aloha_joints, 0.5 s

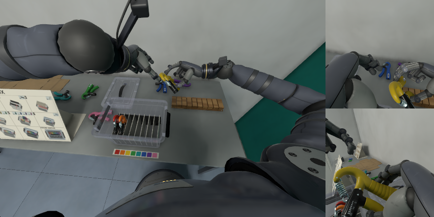R joints 56 70 -60 112 143 -31 -15, 485 -142 307, -16 83 -53, 84 39 37, 51, tips 15 14 124, 23 78 125, 6 80 125, -10 43 56, -22 42 51. L joints 107 28 -82 126 61 -76 126, 449 -63 398, 11 -62 -78, -99 -14 -3, 75, tips 15 -2 124, 24 -91 125, 6 -92 125, -10 -40 66, -21 -39 59. Torso joints 678. Base. Camera 122 -17 621, 57 -14 -81, -24 -97 0
[1.873, 0.485, -1.437, 2.199, 1.071, -1.320, 2.196, 0.78, 0.015, -0.002, 0.124, 0.024, -0.091, 0.125, 0.006, -0.092, 0.125, -0.010, -0.040, 0.066, -0.021, -0.039, 0.059, 0.976, 1.230, -1.052, 1.961, 2.496, -0.540, -0.264, 0.53, 0.015, 0.014, 0.124, 0.023, 0.078, 0.125, 0.006, 0.080, 0.125, -0.010, 0.043, 0.056, -0.022, 0.042, 0.051, 0.678, 0.000, 0.000, 0.000]

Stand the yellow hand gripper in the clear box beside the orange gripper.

[1.816, 0.387, -1.515, 2.159, 0.942, -1.301, 2.277, 0.79, 0.015, -0.002, 0.124, 0.023, -0.092, 0.125, 0.006, -0.092, 0.125, -0.010, -0.040, 0.066, -0.021, -0.039, 0.059, 0.976, 1.231, -1.051, 1.962, 2.495, -0.539, -0.263, 0.37, 0.017, 0.034, 0.121, 0.023, 0.068, 0.123, 0.006, 0.071, 0.124, -0.010, 0.043, 0.056, -0.021, 0.042, 0.051, 0.678, 0.000, 0.000, 0.000]
